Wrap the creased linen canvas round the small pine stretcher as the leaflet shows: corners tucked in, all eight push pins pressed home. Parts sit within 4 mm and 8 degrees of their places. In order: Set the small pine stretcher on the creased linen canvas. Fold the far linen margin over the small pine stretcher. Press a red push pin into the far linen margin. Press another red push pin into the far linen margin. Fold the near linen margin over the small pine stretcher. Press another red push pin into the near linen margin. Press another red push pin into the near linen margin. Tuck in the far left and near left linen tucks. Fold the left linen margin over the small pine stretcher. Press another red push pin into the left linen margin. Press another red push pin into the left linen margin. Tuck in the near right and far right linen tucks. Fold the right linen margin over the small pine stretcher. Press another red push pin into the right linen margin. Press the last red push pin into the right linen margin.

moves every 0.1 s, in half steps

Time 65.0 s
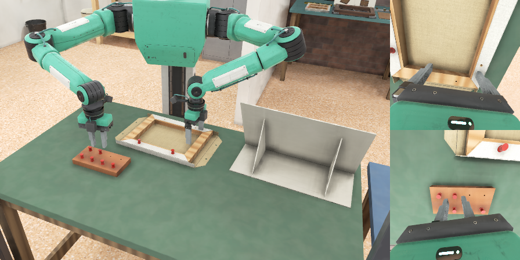C532 R417682505500600500599500483032e351611571 L505691540500600500542500591110e587593547

R500516503
hold
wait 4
R502498501
hold
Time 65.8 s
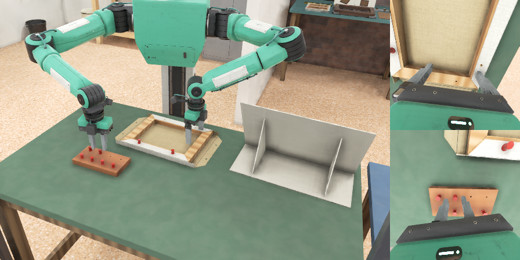C532 R417684505500600500599500483032e352612571 L505691540500600500542500591110e587593547

R502498501
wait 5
R500506500
R499514502
R500522503
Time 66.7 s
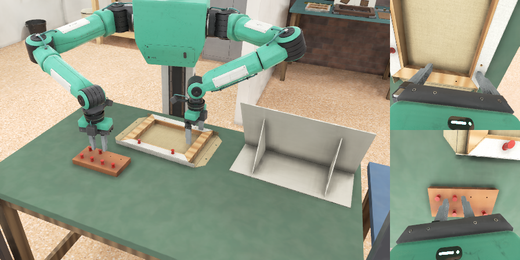C532 R417686505500600500599500483032e352613570 L505691540500600500542500591110e587593547

R499524502
R500518503
R500510503
hold
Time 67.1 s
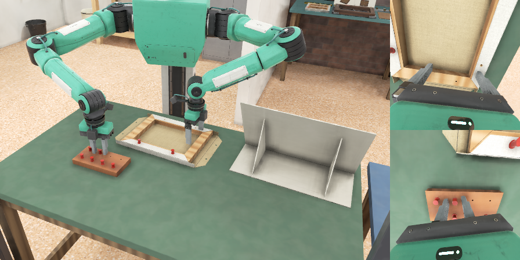C532 R417690505500600500599500483032e352615570 L505691540500600500542500591110e587593547

R500500500
R500498500498498499468
hold
R500498503500500500500
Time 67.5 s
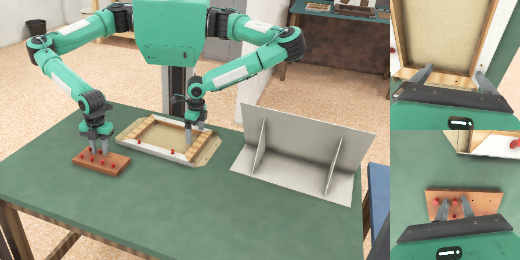C532 R417690505501600500599499484032e352615571 L505691540500600500542500591110e587593547

hold
hold
hold
hold
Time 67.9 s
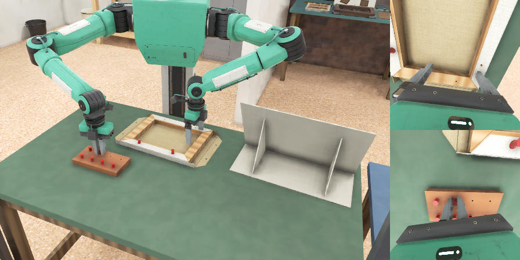C532 R417690505500600500599500484012e352615571 L505691540500600500542500591110e587593547

hold
R500496500
R500482500
R502462504
R507444518
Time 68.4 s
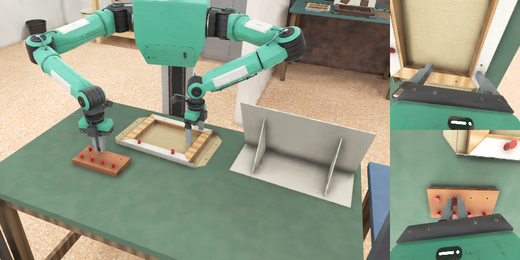C532 R418685506500600500599500483012e352614571 L505691540500600500542500591110e587593547

R517436535
R532452561
R545478585e486486509
R551492599
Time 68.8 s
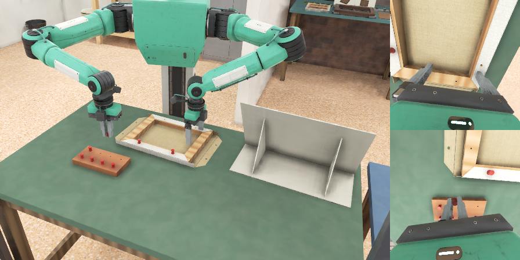C532 R423677517500600499599500484012e349609573 L505691540500600500542500591110e587593547

R555496602
R555498602
R555498604
R556498603
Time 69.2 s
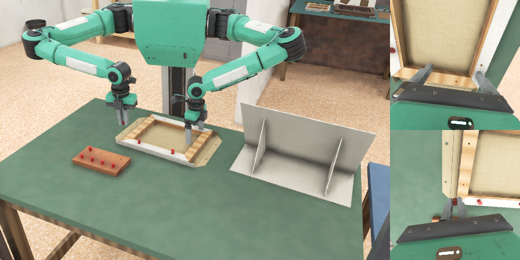C532 R436677541500600500599500484012e348609573 L505691540500600500542500591110e587593547

R560498601
R564498596
R569498592e548506465
R578498584e563510457
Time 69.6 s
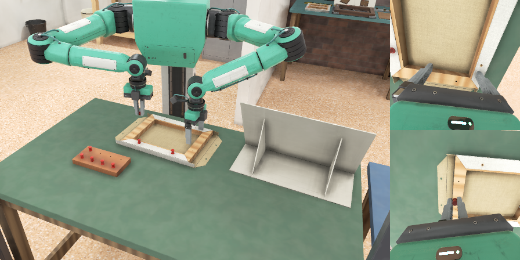C532 R449677560500600500599500484012e355612568 L505691540500600500542500591110e587593547

R586496572e580516452
R599498555e598520447
R599502535
R575518520
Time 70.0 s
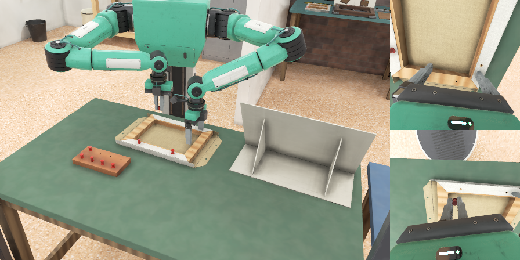C532 R468677570499600500599501484012e375615557 L505691540500600500542500591110e587593547

R543530512
R515534506
R503528502
R499516502
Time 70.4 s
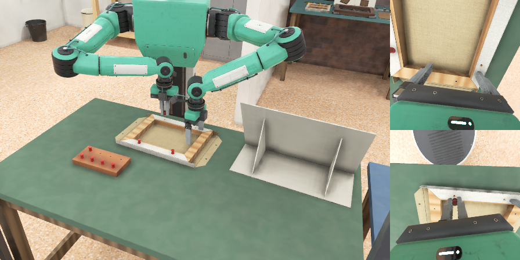C532 R472683571500600500599500484012e381619556 L505691540500600500541500591110e587593547

hold
hold
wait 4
R499504502
R496508502
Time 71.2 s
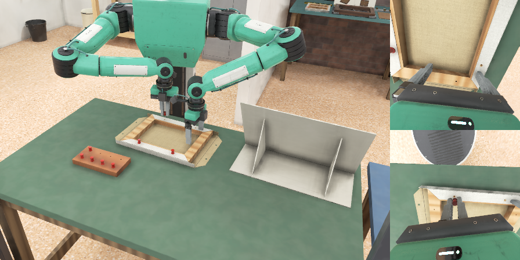C532 R472684571500600500599500484012e381620556 L505691540500600500541500591110e587593547

R496512502
R498510503
R499510502
R499510502
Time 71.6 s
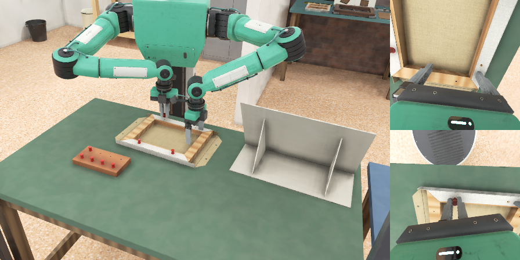C532 R472686571500600500599500484012e380621556 L505691540500600500541500591110e587593547

R499512502
R499512502
hold
hold
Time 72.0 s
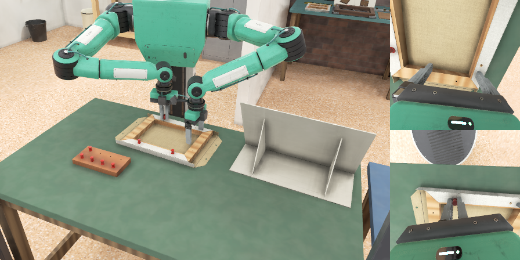C532 R472688571500600500599500484012e380622557 L505691540500600500542500591110e587593547

hold
R500508503
R500512503
R500516503
R499518502
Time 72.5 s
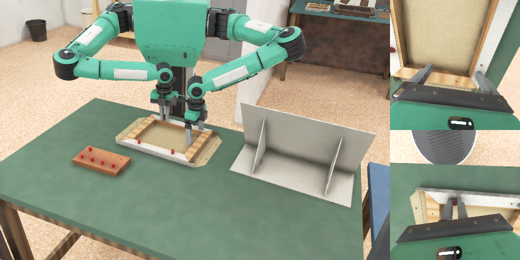C532 R472689571500600500599500484012e381623557 L505691540500600500542500591110e587593547

R499516502
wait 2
R500508503
R498506503 L499506502
R487504508 L488506506
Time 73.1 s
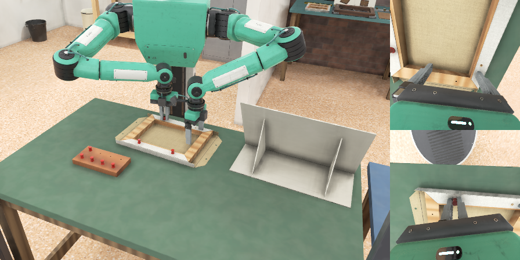C532 R472690571500600500599500484012e380623557 L505691540500600500542500591110e587593547

R475504514 L475506514
R464504519 L465506517
R461504519 L463506517
R464504519 L463506517
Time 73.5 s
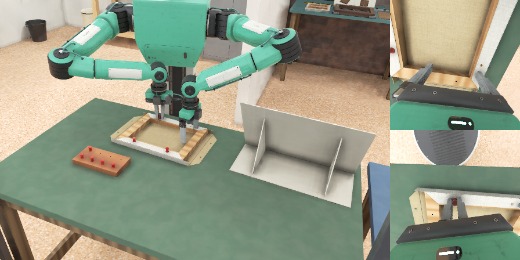C532 R466690573501600500599499484012e375623559 L499691543501600500542500591110e582594544

R467504518 L467506515
R478504514 L479506512
hold
L498506503
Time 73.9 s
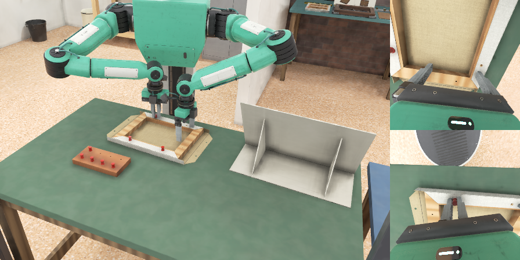C532 R462690575500600500599500484012e371623561 L495691544501600500542500591110e578594542

hold
R498504503
R498502503
R498498503500500500520
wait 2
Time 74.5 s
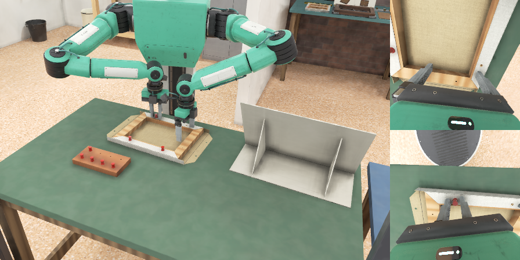C532 R462690576500600500599500484024e370623561 L495691544501600500542500591110e578594542

R499498502
R499496502 L499502502
R499482502 L499488502e502488501
R497464500 L499468502
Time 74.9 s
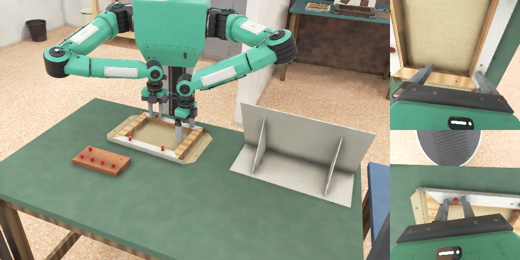C532 R461688576500600500599500484032e370622561 L495690544500600500542500591110e578594542

R482448497 L501440496
R459444492 L504426481499504502500
R429460483 L510440448499516502500
R407482472 L516468420500528500500
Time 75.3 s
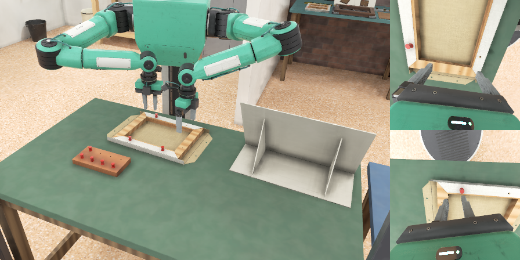C532 R454678573500600500599500484032e361614564 L496678539499600498546502589110e582587545

R401498453 L523490400501536498500e506494505
R409500434 L524496392500538500500
R422500421 L526500390499536502500
R434500415499500502500e460480535 L525506402497532500500
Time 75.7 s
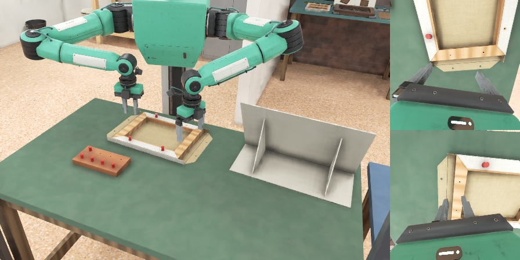C532 R437678563501600500599499484032e344610577 L500677520499600499565502576110e584587546

R438500408 L519522433498522499500
R441498405 L510536463498514499500
R443498404 L501536488
R445498403 L500528500
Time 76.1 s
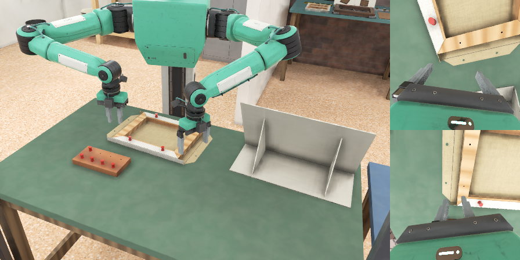C532 R423678541500600500599500484032e340608581 L503683507499600499575502566110e582591544

R447498402 L500514503
R449498404
R451500405e519498481
R453502411e521496478
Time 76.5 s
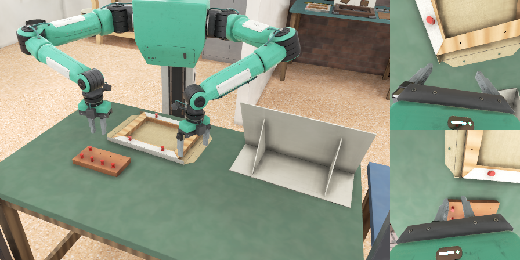C532 R413678522500600500599500484032e341607580 L503685507499600498575502566110e582592544

R465512435
R478524459
R493526482
R498524496
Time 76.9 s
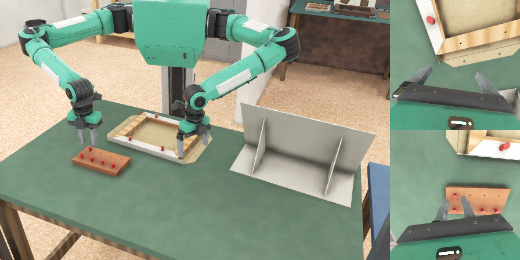C532 R407682509500600500599500484032e344609577 L503685507499600498575502566110e582592544

R500514503
hold
hold
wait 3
L502500501
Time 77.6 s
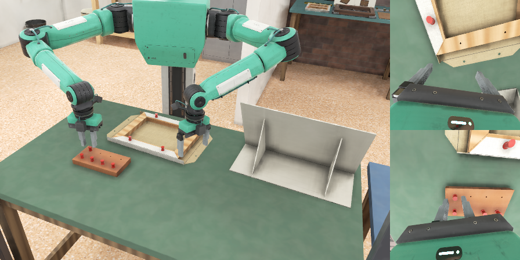C532 R407684509500600500599500484032e344610577 L503685507499600498575502566110e582592544

hold
hold
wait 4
R500506503
R500514503
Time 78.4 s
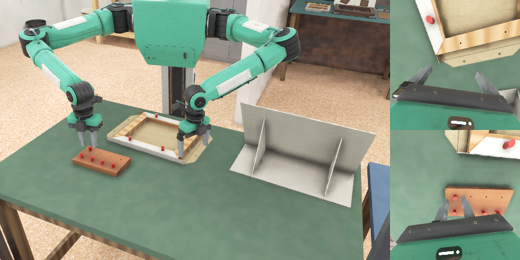C532 R407684509500600500599500484032e344610577 L503685507499600498575502566110e582593544

R502522501
R502524501
R500518503
R499510502
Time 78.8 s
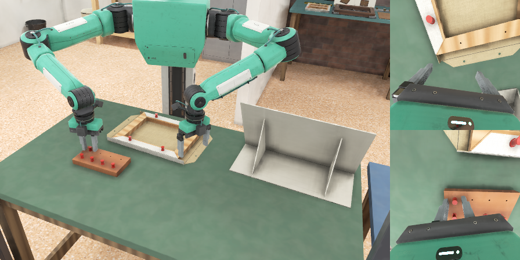C532 R407689509500600500599500484032e345612577 L503685507499600498575502566110e582593544

hold
hold
R500498503500500500468
hold
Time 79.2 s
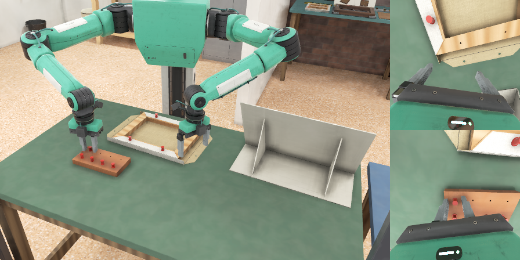C532 R407690509500600500599500484022e345612577 L503685507499600498575502566110e582593544

hold
hold
R502496501
R502480501
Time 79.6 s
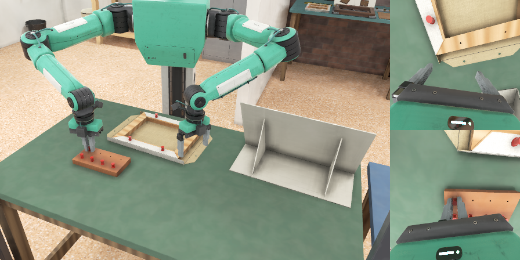C532 R407689509500600500599500484012e345612577 L503685507499600498575502566110e582593544

R503462502
R513442512
R531436525
R557452544
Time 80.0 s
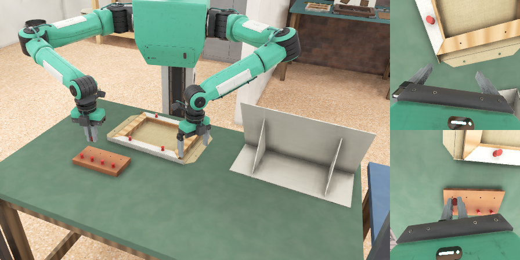C532 R410680512500600499599500483012e344608577 L503685507499600498575502566110e582593544

R578478562
R589492572 L502498501
R592496574e529498474
R593498573
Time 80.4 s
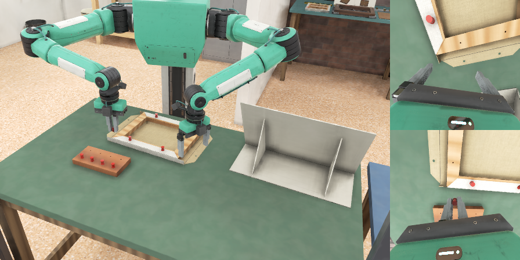C532 R429677527500600499599500484012e347607574 L503685507499600498575502566110e582592544

R594496571
R594498571
R595496569
R597496563
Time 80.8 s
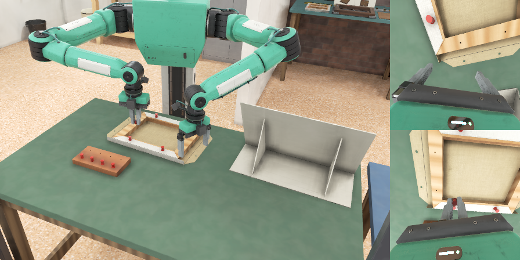C532 R449677542500600500599500483012e357608566 L503685507499600498575502566110e582592544

R601496561
R602498557
R604498551
R609498544
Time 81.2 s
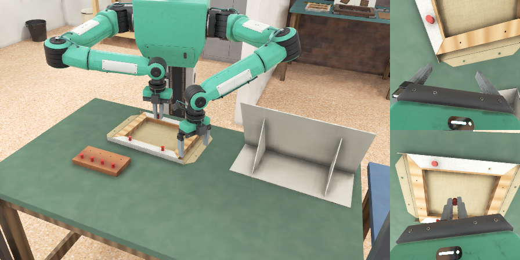C532 R470676553500600500599500484012e375611557 L503685507499600498575502566110e582592544

R609498537
R607498533
R602500530
R578516522
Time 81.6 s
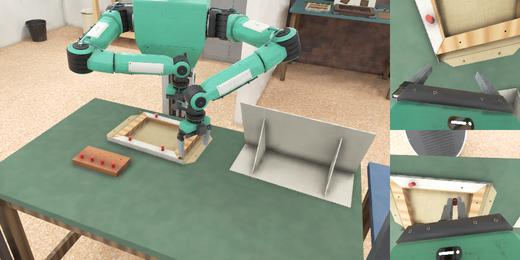C532 R492677559499600500599501484012e397613550 L503685507499600498575502566110e582592544

R547530514
R519534509
R502526504
R498514503
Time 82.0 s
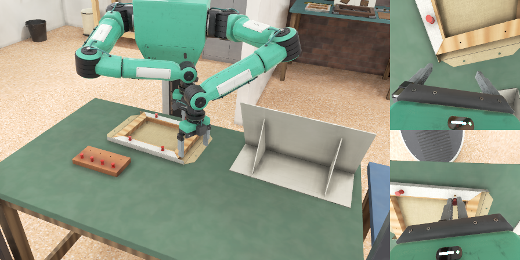C532 R496683560500600500599500484012e404617550 L503685507499600498575502566110e582592544

hold
R499500502
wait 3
R496498502
hold
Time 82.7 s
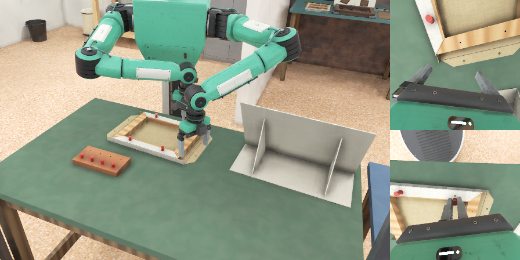C532 R496684560500600500599500484012e404618550 L503685507499600498575502566110e582592544

hold
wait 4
R500504503
R500510503
R500512503
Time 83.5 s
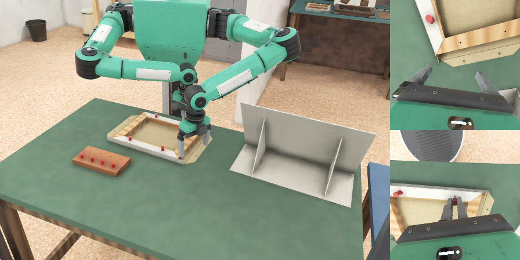C532 R496685560500600500599500484012e404618550 L503685507499600498575502566110e582592544

R499510502
R498510503
R498510503
R499510502
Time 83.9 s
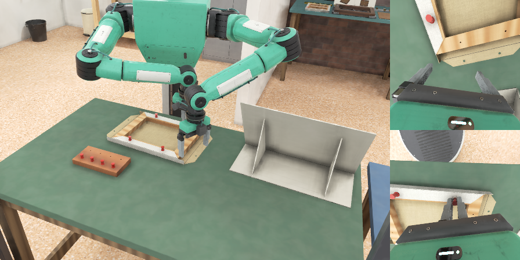C532 R496687560500600500599500484012e404620551 L503685507499600498575502566110e582592544

R499510502
R499508502
hold
hold
R499508502
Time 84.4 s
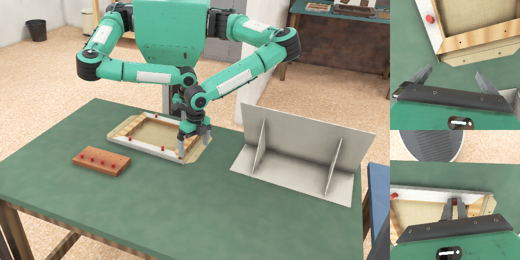C532 R496688560500600500599500484012e404620551 L503685507499600498575502566110e582592544

R499514502
R499518502
R499520502
hold
